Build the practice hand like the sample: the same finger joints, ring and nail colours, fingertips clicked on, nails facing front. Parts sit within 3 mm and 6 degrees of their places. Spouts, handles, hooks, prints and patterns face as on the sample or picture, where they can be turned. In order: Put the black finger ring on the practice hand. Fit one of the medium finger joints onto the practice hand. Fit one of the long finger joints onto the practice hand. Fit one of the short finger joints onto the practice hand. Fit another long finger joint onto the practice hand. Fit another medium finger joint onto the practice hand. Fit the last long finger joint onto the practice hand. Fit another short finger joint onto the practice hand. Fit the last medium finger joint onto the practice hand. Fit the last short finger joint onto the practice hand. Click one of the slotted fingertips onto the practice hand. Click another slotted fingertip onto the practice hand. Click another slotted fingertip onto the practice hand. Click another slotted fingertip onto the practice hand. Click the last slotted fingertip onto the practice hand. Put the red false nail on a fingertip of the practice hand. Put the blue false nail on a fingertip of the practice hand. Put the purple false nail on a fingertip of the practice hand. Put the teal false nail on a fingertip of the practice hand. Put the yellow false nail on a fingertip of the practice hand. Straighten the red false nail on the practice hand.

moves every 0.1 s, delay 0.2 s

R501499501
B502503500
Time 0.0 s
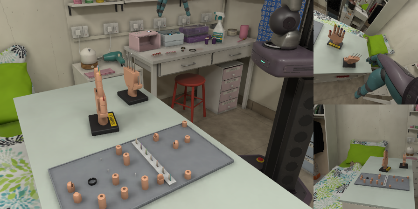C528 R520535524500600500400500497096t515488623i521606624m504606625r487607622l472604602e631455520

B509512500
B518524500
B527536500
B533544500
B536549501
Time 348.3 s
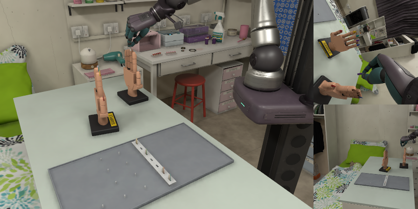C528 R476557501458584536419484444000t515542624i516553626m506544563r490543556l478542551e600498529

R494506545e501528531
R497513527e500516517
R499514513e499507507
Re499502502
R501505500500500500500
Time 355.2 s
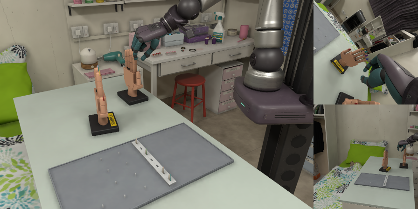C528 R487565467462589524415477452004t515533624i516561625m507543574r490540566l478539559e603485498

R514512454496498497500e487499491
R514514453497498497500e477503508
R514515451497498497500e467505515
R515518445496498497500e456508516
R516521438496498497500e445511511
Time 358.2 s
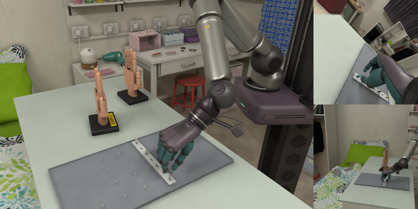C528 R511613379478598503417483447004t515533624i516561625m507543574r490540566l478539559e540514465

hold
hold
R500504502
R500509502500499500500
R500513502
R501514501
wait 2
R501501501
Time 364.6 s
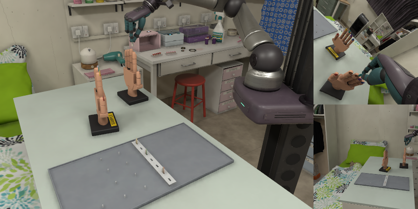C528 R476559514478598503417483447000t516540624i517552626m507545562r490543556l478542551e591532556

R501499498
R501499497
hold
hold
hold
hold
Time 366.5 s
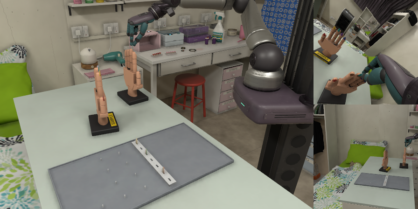C528 R477563514469595499410470468000t516541624i517552626m507545562r490543556l478542551e600527555

R500508499503497496500
hold
hold
R500501499501499499500
R501499499t502509497i501491497
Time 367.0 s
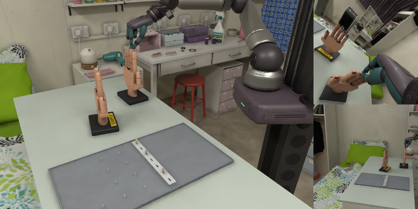C528 R476566514473596501410475465000t516541624i517552626m507545562r490543556l478542551e598527555

hold
hold
hold
Rt501505499i501495499
Rt500501500i501500500
Rt500498500i500502500
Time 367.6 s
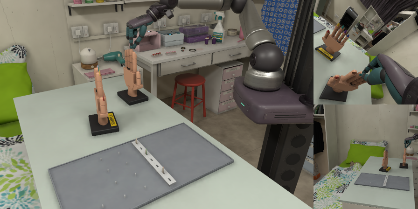C528 R476566514473596502410476464000t515541624i517552626m507545562r490543556l478542551e597527555

Rt500496499i499505500
Rt500492499i498511499m500499503r500499502l500499501
Rt500491500i498513499m500499507r500497503l500499504
Rt500495500i499508498m500499509r500498506l500499503
Rt500500501i500502500r500499504l501499505
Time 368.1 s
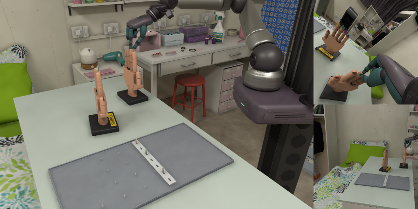C528 R476566514473596502410476464003t515533624i516559626m507544565r490542557l478541552e597527555

Rm500500505r500500503l501499504
Rr500500502l500500503
Rr500500502l500500502
Rr500500502
Rr500500502
Rr500500502l501500501
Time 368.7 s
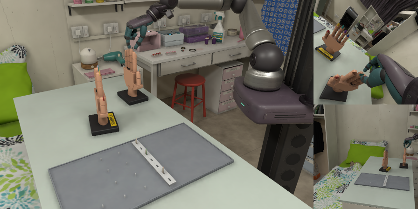C528 R476566514473596502410476464005t515533625i516561626m507544574r490540564l478540559e597527555

Rr500500502
Rm499500501
Rl500499500
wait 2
R501490499
R501481497
R502476487502500501500
R503479474503499501500e497482488
R505489456506499501500e494473481
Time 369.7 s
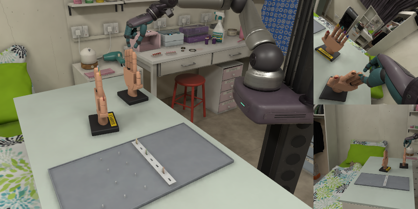C528 R476562514473596502410476464005t515533625i516561626m506544574r490540566l479539559e597525554

R507499441508498502500
R508509430509497502500
R509516426510497503500e486452456
R509521425509497503500e483452448
R509525426509497503500e481453441
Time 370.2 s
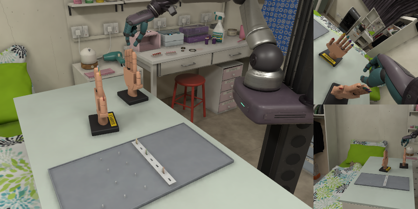C528 R478560497472595509411477460005t515533625i516561626m506544574r490540566l479539559e595515546

R509528427509497503500e478457435
R509530428509497503500e473465435
R509532429509497503500e466476441
R509534431508497503500e457490452
R509537433508498503500e446503462
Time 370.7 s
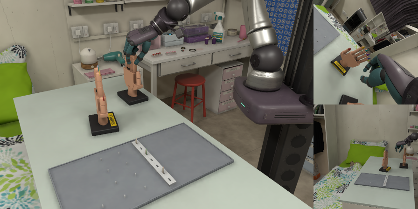C528 R481571465467592522414480453005t515533625i516561626m506544574r490540566l479539559e584495518

R509540434508498504500e437514467
R508543435508498504500e431523466
R508546437507497504500e430530462
R507551442507497503500e432536458
R507554449506497503500e437540456
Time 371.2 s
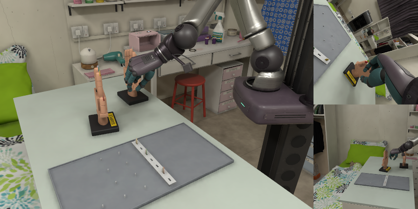C528 R483587439463587531416482448005t515533625i516561626m506544574r490540566l479539559e559500503

R507553462505498502500e448539461
R505548474503499502500
R504538487
R503527494
R502515499
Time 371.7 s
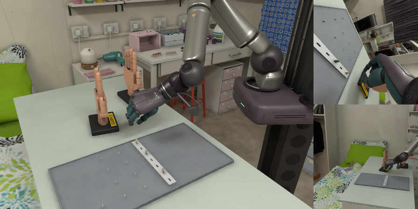C528 R485608421459584536418484445005t515533625i516561626m506544574r490540566l479539559e539514489

R501507500
hold
hold
hold
hold
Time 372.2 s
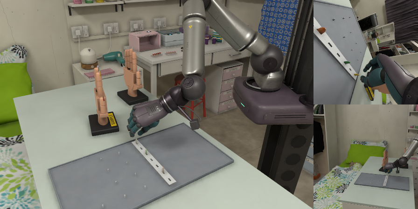C528 R485613420459583536418484445005t515533625i516561626m506544574r490540566l479539559e536517487

hold
R501499502
R500499503
hold
hold
R501499501
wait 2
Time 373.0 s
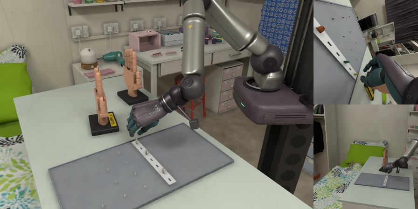C528 R485613421459583536418484445005t515533625i516561626m506544574r490540566l479539559e536517488

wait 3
R502504500500499500500
R502508500
R502513500
R502513501
R501510501
hold
hold
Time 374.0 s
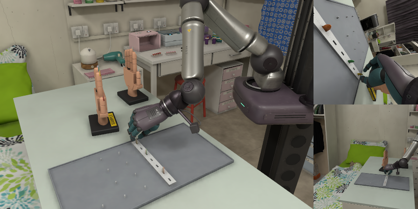C528 R485617420458584536419484444005t515533625i516561626m506544574r490540566l479539559e535519487

Rt500506500i500495500
hold
Rt500506500i500494500
Rt500506500i501494500
Ri501494500
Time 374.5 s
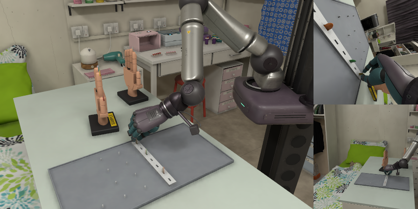C528 R485618421458583536419484444000t515538625i516557626m506544574r490540566l479539559e534520486

Rt500505499i501495499
Rt501509497i501492497m500500497r500500498l500501499
Rt501512495i501491496r500500497l501500497
Rt501513495i501493497m501500497l501501497
Rt501512496i501495498m501500497r500500497
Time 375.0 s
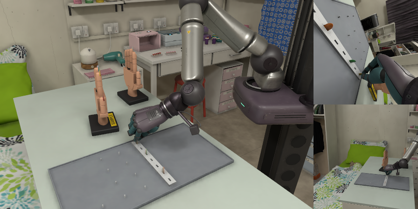C528 R485618420458583536419484444000t515540625i517551625m506544573r490540565l478539559e534520486

Ri501495497m500500497r500500497l501500498
R501495501i501495497m500500497l500500498
R501489501m500500497r500500497l500500498
R501479502
R501469504t502512496m500500497r500501497l500501498e516480511
R500458512e526472518
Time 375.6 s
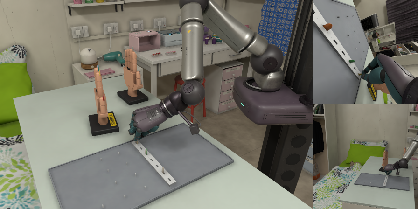C528 R485617420459584536419484444000t515540625i517551625m506544568r490540560l479540554e535518487

R499448522m500500497l500501498e538464526
R498442534i501495498r499501498e550458531
R498440543e560456534
R498443551m500501499l500501499
R498447556
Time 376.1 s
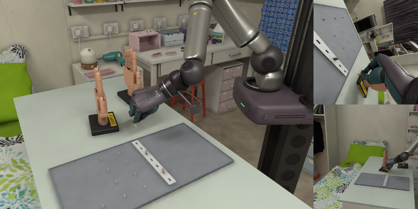C528 R485601426458583536419484444000t515540625i517551625m506544564r490541557l479541552e546507494

R497451559m500501499r500502499
R497454562e576471512
R497457564e573476504
R497460566e567482500
R496462568e556490506
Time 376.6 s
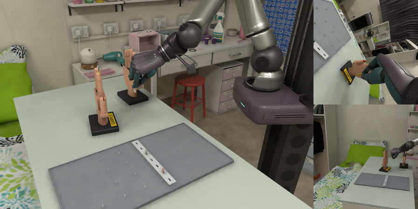C528 R484579448458584536419484444000t515540625i517551625m506545563r490543556l478542551e575492504

R496465569e543502526
R495467571e531516549
R496469573e524527565
R496472574e520535569
R497477573
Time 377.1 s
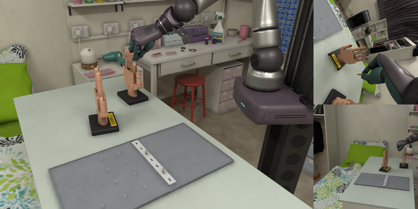C528 R482565474459584536419484444000t515540625i517551625m506545563r490543556l478542551e597489511

R497487567
R498497557t503513496i501496498
R498506541501499500500
R499513524
R500513511
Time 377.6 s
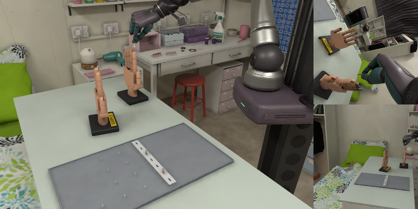C528 R480556503458584536419483444000t515540625i517551625m506545563r490543556l478542551e604503535

hold
hold
hold
R501500499
hold
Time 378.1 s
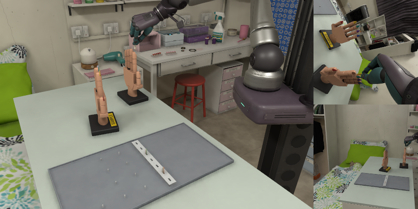C528 R480561509458583536419484443000t516540625i517551625m506545563r490543556l478542551e604506538

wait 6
R501500499
hold
hold
hold
R501500499498506501500
R501502499496511502500e502478473
R501503499495515503500
R501504499494516503500
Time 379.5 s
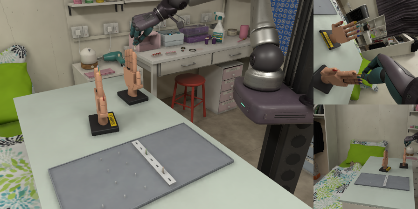C528 R480561509459584536418483446000t516540625i517551625m506545563r490543556l478542551e605503535

R500506499496512503500
R499508498
R499509498
R499509498
R500509499500501499500
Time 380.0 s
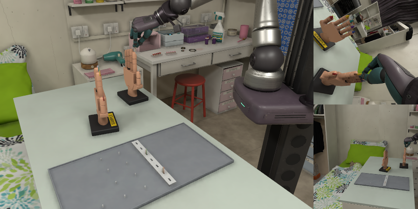C528 R480563508462584538411478461000t516540625i517551625m506545563r490543556l478542551e604494521

R500509499501501498500
R499509499502501497500
R499508500503502497500
hold
hold
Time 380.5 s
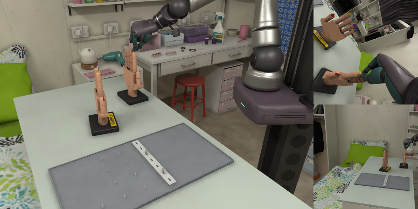C528 R480567508464585540410480462000t515540625i517551625m506545563r490543556l478542551e601492518

R501501500
R501499500500500499500
hold
hold
hold
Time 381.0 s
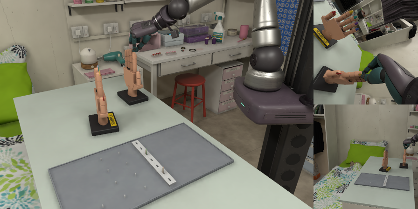C528 R479568508466585541409482463000t515540625i517551625m506545563r490543556l478542551e600492518

hold
Rt503510497i500497499
Rt501503499i500499500
Rt500499500i500501500
Rt500497500i500503501
Rt500495500i499505501
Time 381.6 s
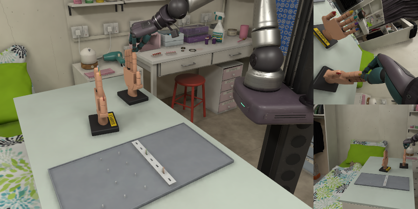C528 R480568508466585541409482463000t515540625i517552626m506545563r490543556l478542551e600492518

Rt500490499i498513500m500499505r500498504l500498504
Rt500492499i498511499m500499506l500499503
Rt500497500i499506499m500500507r500498507l501498506
Rt500501500m500498505
Rt500503500i500499500m500499504r500500502l500500503
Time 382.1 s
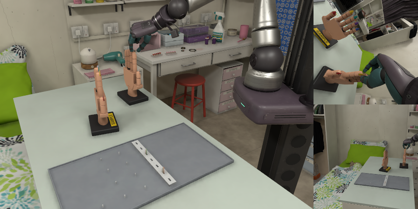C528 R479568508467585541409482463008t515530624i515562625m507544568r490541560l478540554e600492518

Rm500499503r500500502l500500502
Rm500500502r500500502l500500502
Ri500499500m500501502
Rr500500502
hold
Rr500499501
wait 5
R501499501501496503500
R502500501502493505500t500505500i500495500
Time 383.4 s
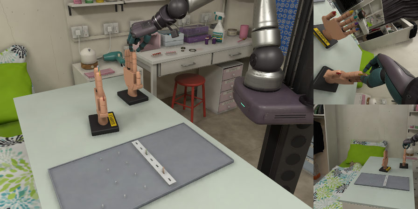C528 R479568508466585541409482463004t515533625i516561626m507544574r490540566l478539559e600492518

R502500501502493504500e506501503
Rt500505500i501494500
R501499501500498501500t500505500i501494500
Rt500505500i501494500
R502501500t500505499
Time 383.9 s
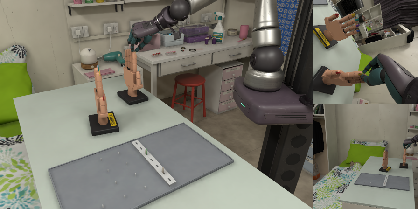C528 R479568508460582540412479457000t515538625i516556626m507544574r490540566l478539559e602492518

R502502500500501500500t500504498i500495498
R501501500500506500500t501508497i501491497m500500497r500500497l501500498
R500499499500512500500t502508497i502490496
R500499498500516500500t502509497i502490496m500500497r500500497l501501497
R500499499500517500500m500500497r500500497
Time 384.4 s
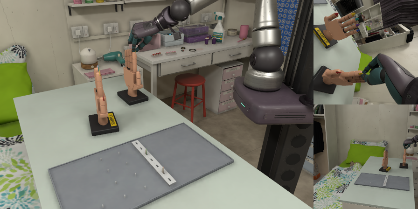C528 R480568508461582541411479459000t515540624i516553626m507544573r490540564l479540558e602492517

R500498499500507500500m500500497l501500498
R501499500500496500500m500500497r500500497l500500498
R502499501500486500500
R503499502500483500500t501507498i501493498m500500498
R502499502500487501500t500502499i500498499m500500501r500500501
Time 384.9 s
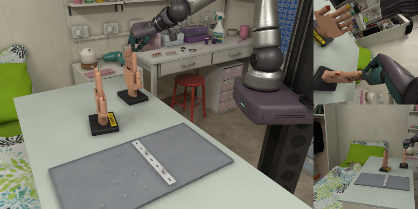C528 R480568508466583545407479469000t515540624i517552625m507544568r490540560l479540555e599489511

Rt500499500i500501500l501500501
Rt500496500i500503500
R501499499500499500500t500495500i500505500
Rt500493500i499507500m500500503r500500502l500500502
Rt500496500m500500504r500501503
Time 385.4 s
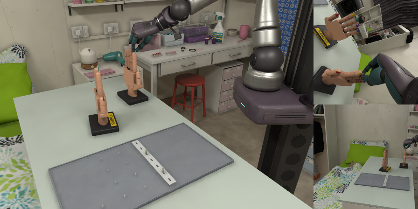C528 R480568508460582540413479456000t515537624i517555626m507544569r490540561l479540555e602491516

Rm500499503r500501503
Rm500500502r500500502l500500502
Rm500500502r500500502
hold
Rl500499501
Rr500500501
hold
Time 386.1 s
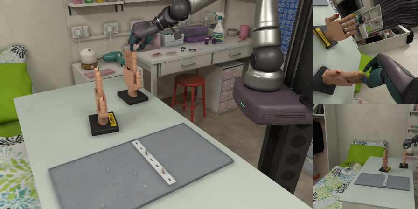C528 R480568508460582540413479456004t515533624i516561626m507544574r490540566l478539560e602491516

Rl500500501
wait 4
R501489502t500488500i499512500
R502479505500499500500t500486500i499513500
R508468515500495499500i499512500
R515464527501490498500
R521466537501486497500
R524472541502483497500
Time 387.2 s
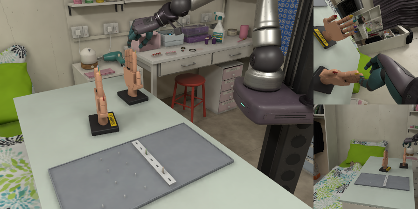C528 R481561510459582539414480454023t515520624i515573626m507544574r490540566l478539560e608498528

R521484535502485498500
R515495526501489499500
R508501515501493499500
R504502507
hold
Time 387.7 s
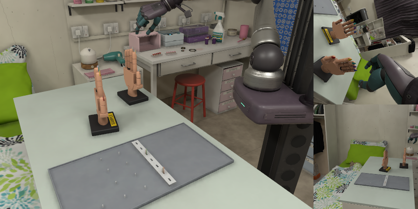C528 R488553523455583533423483439025t515519624i515574626m507544574r490540566l478539560e616518548

hold
hold
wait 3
R499497493502502500500t500505500i500494500
R497497485504503499500
R494503472507505499500t500505500i500494500
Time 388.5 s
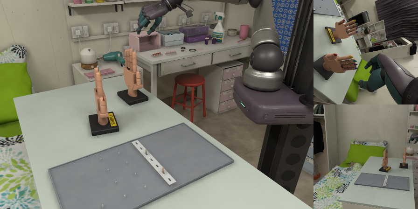C528 R489554525455583532424484437025t515519624i515574626m507544574r490540566l478539560e616521550

R491514461509507498500t500501500i500497499
R488529453511508498500t501505499i501493498m500500499r500500499l501500499e473434434
R487543450512509497500t500502500i500499500m499500500r499500500l501500500e463431416
R489553456511508498500t500503500i500497500r500500499l500500499e457441411
R493556464509507499500t500505499i500495499m500500497r500500497l500500498e455460425
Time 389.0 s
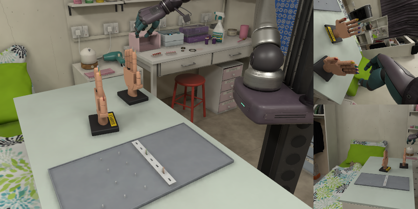C528 R485559513460580545419492442014t515526624i515565624m507544574r490540566l479539559e608499531

R496552476506504500500t500499500i500502500m500500501r500500501l500499500e459482457
R499546485503502500500m500500501r500500501l500500501e464500490
R500536493501501500500
R500527497
R500516499
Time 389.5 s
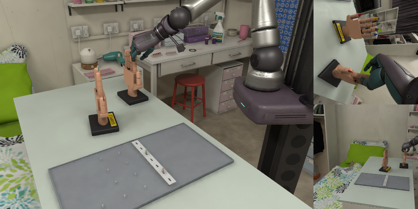C528 R482578501466576556415500448012t515527624i515566625m506543574r490540566l479539559e594490513

hold
hold
hold
hold
hold
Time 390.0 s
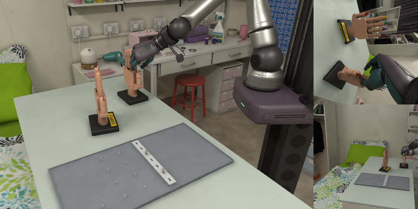C528 R482585501466576556415500448015t515526624i515568625m506543574r490540566l478539560e588493518

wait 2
R502503500
R503508500
R503513500
R502516500
R501516500
R501515500
R501510499
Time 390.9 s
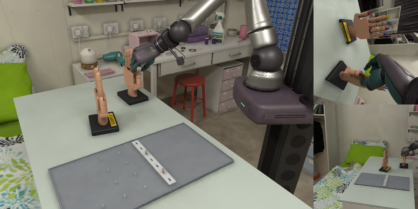C528 R483589501466576556415500448015t515526624i515568625m506543574r490540566l478539560e586495520

hold
hold
Rt500505500i500495500
Rt500503500i500496500
Rt501511498i501490498m500500498r500500498l501500499
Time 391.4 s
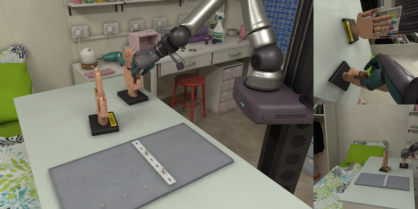C528 R483593500466576556415500448015t515526624i515568625m506543574r490540566l478539560e583498524

Rt500508500i500496500m500501500r499500500l501500500
Rt500502501i500497501m500500501r500500501
Rt500503499i500496499m500500501r500500501
Rt501514495i502485494m500500497r500500497l500500498
Rt502524490i504477489m500500497r500500497
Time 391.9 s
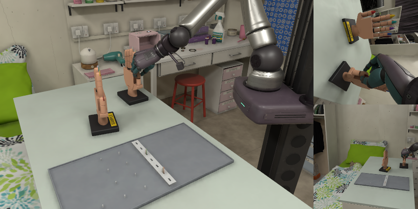C528 R483593500466576556415500448006t515531625i516562626m506544574r490540566l479539560e584498524

Rt502524490i504477489m500500497r500500497l501500497
Rt503526489i505476489m500500497r500500497l501500497
Rm500500497
R502501500t504524491i500475489m500500497r500500497l500500498
R501502501t505525490m500500497r500500497l500500498
